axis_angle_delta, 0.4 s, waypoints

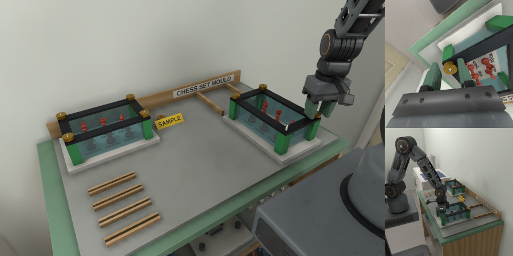R 335 -187 122, 1 1 -100, 38 93 1, 37. Base. Camera 11 418 495, 70 -41 -58, -52 -85 -1

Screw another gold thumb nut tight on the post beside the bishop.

rotation: -0.01 0.00 1.00 29.1; gripper: 3.4
base: 0.0 0.0 0.1
